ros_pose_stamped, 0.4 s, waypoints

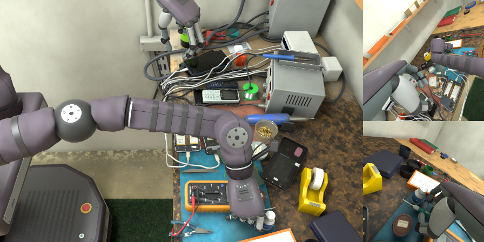R 801 -204 786, 16 2 -99, 11 -99 0, 0, tips 17 30 122, 18 51 123, 7 38 66, -10 33 59, -23 36 52. L 622 120 1060, -1 1 -100, -87 50 1, 34, tips 15 -17 139, 23 -66 141, 7 -67 140, -9 -32 70, -22 -32 63. Camera 605 -506 1549, 3 63 -78, 100 -4 1
right_pose: {position: {x: 0.8007, y: -0.2039, z: 0.7857}, orientation: {x: -0.995, y: -0.055, z: -0.081, w: 0.004}}
right_gripper: {position: 0.0000}
right_thumb: {thumb_x: 0.0171, thumb_y: 0.0296, thumb_z: 0.1217}
right_index: {index_x: 0.0175, index_y: 0.0512, index_z: 0.1232}
right_middle: {middle_x: 0.0070, middle_y: 0.0378, middle_z: 0.0657}
right_ring: {ring_x: -0.0097, ring_y: 0.0334, ring_z: 0.0588}
right_little: {little_x: -0.0234, little_y: 0.0356, little_z: 0.0519}
left_pose: {position: {x: 0.6221, y: 0.1195, z: 1.0596}, orientation: {x: 0.500, y: -0.866, z: -0.005, w: 0.002}}
left_gripper: {position: 0.0344}
left_thumb: {thumb_x: 0.0146, thumb_y: -0.0171, thumb_z: 0.1393}
left_index: {index_x: 0.0233, index_y: -0.0662, index_z: 0.1409}
left_middle: {middle_x: 0.0066, middle_y: -0.0669, middle_z: 0.1401}
left_ring: {ring_x: -0.0088, ring_y: -0.0323, ring_z: 0.0698}
left_little: {little_x: -0.0220, little_y: -0.0317, little_z: 0.0625}

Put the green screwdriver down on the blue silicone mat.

right_pose: {position: {x: 0.8007, y: -0.2040, z: 0.7757}, orientation: {x: -0.995, y: -0.055, z: -0.081, w: 0.004}}
right_thumb: {thumb_x: 0.0166, thumb_y: 0.0339, thumb_z: 0.1204}
right_index: {index_x: 0.0180, index_y: 0.0461, index_z: 0.1203}
right_middle: {middle_x: 0.0071, middle_y: 0.0378, middle_z: 0.0656}
right_ring: {ring_x: -0.0097, ring_y: 0.0333, ring_z: 0.0589}
left_pose: {position: {x: 0.6222, y: 0.1193, z: 1.0596}, orientation: {x: 0.495, y: -0.869, z: -0.004, w: 0.000}}
left_gripper: {position: 0.0343}
left_thumb: {thumb_x: 0.0146, thumb_y: -0.0168, thumb_z: 0.1393}
left_index: {index_x: 0.0234, index_y: -0.0661, index_z: 0.1409}
left_middle: {middle_x: 0.0066, middle_y: -0.0673, middle_z: 0.1399}
left_ring: {ring_x: -0.0088, ring_y: -0.0318, ring_z: 0.0696}
left_little: {little_x: -0.0220, little_y: -0.0317, little_z: 0.0626}
